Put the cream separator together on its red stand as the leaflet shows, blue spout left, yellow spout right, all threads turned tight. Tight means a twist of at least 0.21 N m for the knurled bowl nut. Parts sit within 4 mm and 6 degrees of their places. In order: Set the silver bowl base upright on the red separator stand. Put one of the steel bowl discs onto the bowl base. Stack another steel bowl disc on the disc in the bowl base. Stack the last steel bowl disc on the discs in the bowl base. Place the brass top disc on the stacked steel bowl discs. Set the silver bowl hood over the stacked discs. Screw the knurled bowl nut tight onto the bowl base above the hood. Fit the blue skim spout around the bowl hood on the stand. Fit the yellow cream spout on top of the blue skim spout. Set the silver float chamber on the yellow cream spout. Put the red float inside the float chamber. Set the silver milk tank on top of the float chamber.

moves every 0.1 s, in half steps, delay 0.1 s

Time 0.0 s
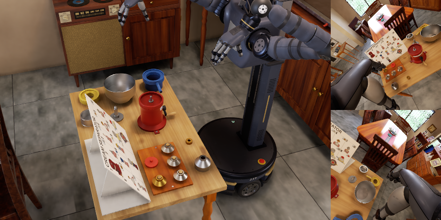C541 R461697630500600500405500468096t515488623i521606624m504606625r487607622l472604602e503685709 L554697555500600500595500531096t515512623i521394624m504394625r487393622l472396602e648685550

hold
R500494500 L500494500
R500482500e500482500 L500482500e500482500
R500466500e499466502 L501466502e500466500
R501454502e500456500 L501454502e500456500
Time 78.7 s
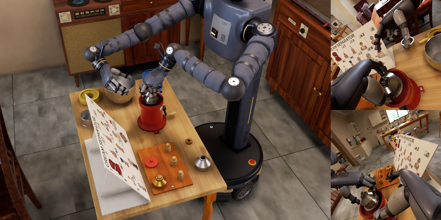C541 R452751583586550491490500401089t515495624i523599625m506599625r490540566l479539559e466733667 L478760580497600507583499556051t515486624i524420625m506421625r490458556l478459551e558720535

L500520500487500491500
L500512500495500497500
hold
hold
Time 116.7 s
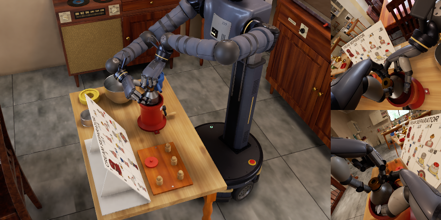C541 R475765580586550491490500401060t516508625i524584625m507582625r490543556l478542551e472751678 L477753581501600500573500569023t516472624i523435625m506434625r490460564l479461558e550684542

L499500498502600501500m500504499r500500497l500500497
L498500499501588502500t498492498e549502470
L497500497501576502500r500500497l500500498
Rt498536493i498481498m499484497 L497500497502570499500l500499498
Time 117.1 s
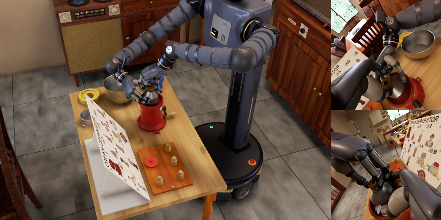C541 R475765580586550491490500401060t516508624i525583625m507582625r490543556l478542551e472751678 L478753581500600499600500494022t516472624i524436625m506434625r491460561l479461555e564686532

L498500499502568499500r499500497l500499498
L497500497502568501500e502530493
L497500497502570501500t498492498r500499498l500499498
L496500499500574500500
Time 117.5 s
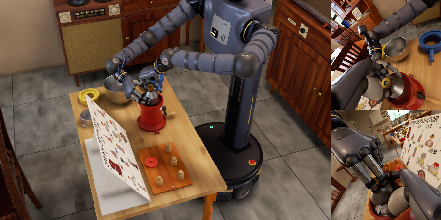C541 R475765580586550491490500401060t516508624i525584625m507582625r490543556l478542551e472751678 L478753581500600500583500445022t516472624i524436625m506434625r490460558l478460553e566690530

L496500499500580500500e464548513
L498500499502586499500t497492498r499499499l500499499
L498500501502596499500
L496500501502604499500e420524554
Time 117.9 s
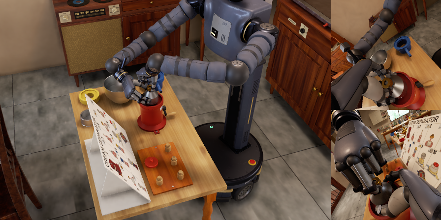C541 R475765580586550491490500401060t515508624i525584625m507582625r490543556l478542551e472751678 L478753580500600499535499406022t516472624i524435626m506434626r490459556l478458551e560701532

L496500501501608498500r500498500
L496502501499608498500e413502579
L497500503500608500500
L497500503501594498500
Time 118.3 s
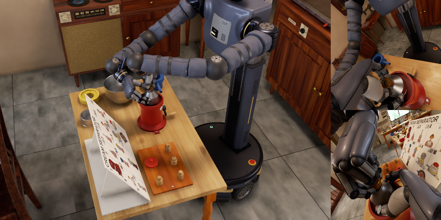C541 R475765580586550491490500401060t515508624i525584625m507583625r490543556l478542551e472750678 L477753580499600499456499410022t515472624i524435626m506434626r490457556l478458551e542704546

L499500502501552498500
L499500504499516498500
hold
Rt500535493
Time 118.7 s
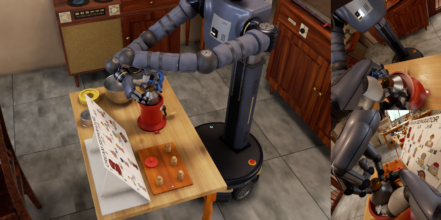C541 R475765580586550491490499401060t515508624i525583625m507582625r490543556l478542551e472751678 L478753580500600500429500430022t515472624i524436625m506434626r490457556l478458551e534704556

Lt498495499i499502499m500503499
Lt499499500i500501500m500501500
L499500502500496500500t500501500i500499500m500499500
Re500502500 L499500502500490500500t500502500i500497500m500497500e505494494
L499500502500476500500t500503500i500496500m500496500e511496482
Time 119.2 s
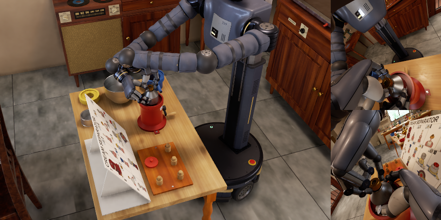C541 R475765580586550491490499401060t515508624i525584625m507583625r490543556l478542551e472751678 L478753580500600500430500429024t516473625i524435626m506433626r490457556l478458551e534704556

L498500501500440500500
L499500498500408500500t500502500i500498500e561506425
L501500498502398499500i500498500r500501502l500501501
Rt500534494i497481498m499484497e501502502 L502500499502396499500i500499500r500502504l501503503e583492424
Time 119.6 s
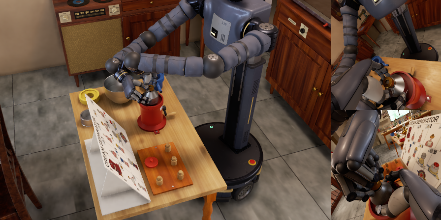C541 R475765580586550491490500401060t515508624i525584625m507583625r490543556l478542551e472751678 L477753581500600499465499406031t516476625i524431626m506430626r490457556l478458551e542704546

L501500502500394500500t499500500m500501500r500501503l500501504
L501498502500396500500r500503504l500501503
Rt500536493i498481497m500484496 L500498500502406501500r500501506l501501505e564458464
L500498500502414501500e548438479
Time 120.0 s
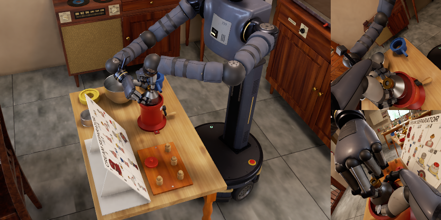C541 R475765580586550491490500401060t516508624i524584625m507583625r490543556l478542551e472751678 L477753581501600499542498409032t515476625i524430626m506430626r490459560l478460554e559701533

L500500500501422502500l501500504
L501500502500432500500e516432505
L499500502502436499500
L498500501502436499500e496450516
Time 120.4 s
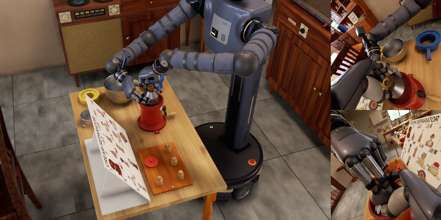C541 R475765580586550491490500401060t516508624i524584625m507582625r490543556l478542551e472751678 L478753581500600499586500449031t515476625i524430626m506430626r490460565l479461559e566687531

L500500500499436498500e490486509
L500500500500434500500e487524500
L498500499500428500500e476534503
Rt499535494m499484497 L497500497500414500500
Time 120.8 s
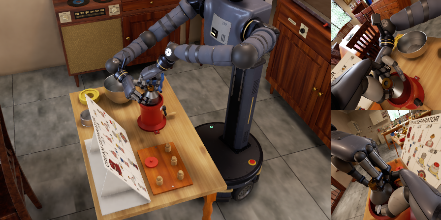C541 R475765580586550491490500401060t516508624i524584625m508582625r490543556l478542551e472751678 L478753581500600500600500495031t515476625i524430626m506430626r490460566l479461559e564684532

L498500501498402501500
L496500501498396501500
L496500501499394498500e425492563
Rt499536493 L498502501499394498500
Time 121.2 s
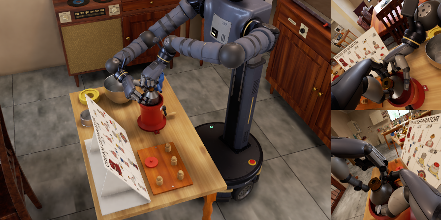C541 R475765580586550491490500401060t516508624i524584625m507582625r490543556l478542551e472751678 L477753581499600500578500562031t515476625i524430626m506430626r490460566l479461559e553685539

Rt499537492i498480497m499483496 L500500500498408499500
L500500500499448498500
hold
hold
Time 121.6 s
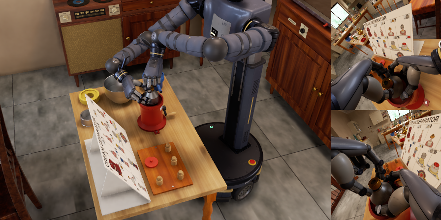C541 R475765580586550491490500400060t516508624i524584625m507582625r490543556l478542551e472751678 L477753581500600500527500596031t515476625i524430626m506430626r490460566l479461559e541686550

hold
L502500499t500494500i500506500m500506500
hold
Rt499535493i498481498m500484497 Lt500494500i500506500m500506500
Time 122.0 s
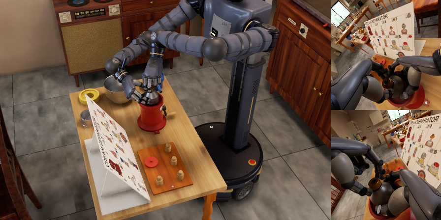C541 R475765580586550491490500401060t516508624i524584625m507582625r490543556l478542551e472751678 L478753581500600500527500596029t515475625i524431626m506432626r490460566l479461559e541686550

L500500500500508500500t500497499i499501499m500502499e505492496
L500502500500546500500t501493498i499503499m500503498r500500499l500500499e526488475
L500502500500584500500t501490497i499504498m500504497r500500497l500500497
L502502499502602499500e569498437
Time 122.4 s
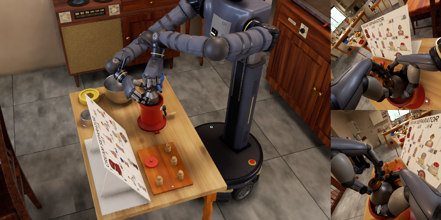C541 R475765580586550491490500401060t516508624i524584625m507582625r490543556l478542551e472751678 L477753581500600500541500591024t515473625i524434625m506435626r490460565l479461559e543685548

L502500499502606499500r500500497
L500500500501604502500t500492498m500504499r500500497l501499498e572510447
L498500501501600502500t499492498i499505499l501499498
L500500500502590501500r500500497l501499498e548500473
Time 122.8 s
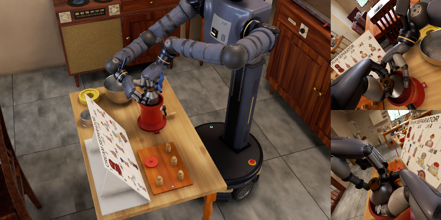C541 R475765580586550491490500401060t516508624i524584625m508582625r490543556l478542551e472751678 L478753581501600500594500535023t516472624i524434625m506434625r490460562l479460556e559685535

Rt499534494i498482498m499485497 L500500500502578499500l500500498
L498500501501572502500r500499497l500500498
L498500501501570502500
L499500498500570500500r500499498l500499498e498532494
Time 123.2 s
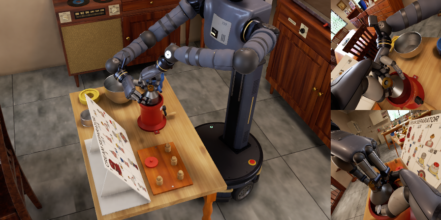C541 R475765580586550491490500401060t516508624i524584625m507582625r490543556l478542551e472751678 L478753581500600500596499473023t515472624i524434625m506434625r490460559l479460553e566687530

L500500500500570500500
Rt498535494 L498500501501574502500
L498500501500582500500r499499499l500499499e468550512
L500500500500588500500
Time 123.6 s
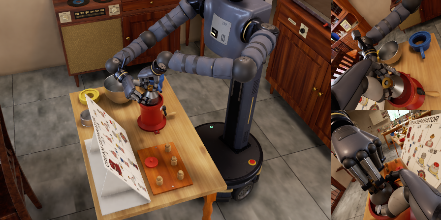C541 R475765580586550491490500401060t516508624i524584625m507582625r490543556l478542551e472751678 L478753580500600500569500428023t515472624i524434625m506435625r490459557l478459552e565697530

Rt499537493i498481498m499484497 L498500501500598500500e435532539
Re504504499 L498500501500606500500
L498500501500608500500e414510568
L500500500500606500500
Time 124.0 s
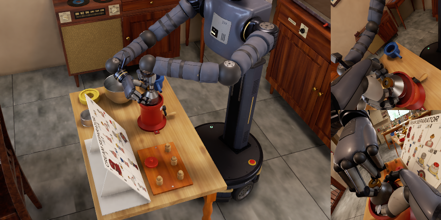C541 R475765580586550491490500401060t516508624i524584625m507582625r490543556l478542551e472750678 L478753580500600500503500400023t515472624i524434625m506435625r490458556l478458551e551704538

L498500501498606501500e419492585
L500498500498592499500
L501498502498550499500
Lt498492498i500504499r500499500
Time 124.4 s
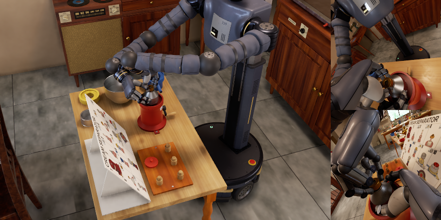C541 R475765580586550491490500401060t516508624i524584625m507582625r490543556l478542551e472751678 L478753581500600501433501425023t516472624i524434625m506435625r490458556l478458551e535704554

hold
hold
Lt499495499i500502500m500502500
L500500500496498499500t500499500i499500500m500501500
